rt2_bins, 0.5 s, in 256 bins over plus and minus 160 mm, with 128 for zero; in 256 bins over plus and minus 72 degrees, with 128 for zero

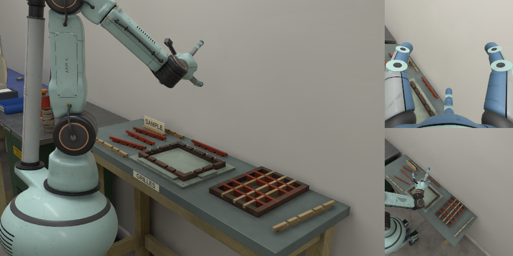R 413 15 394, 79 61 -7, 61 -79 4, 142, tips 0 -82 147, 71 41 147, -71 41 147. Base. Camera -508 -1046 633, 63 71 -32, 75 -66 3

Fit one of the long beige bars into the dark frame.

0 137 122 124 116 125 134 38 128 139 128 118 122 128 138 122 128 128 128 128
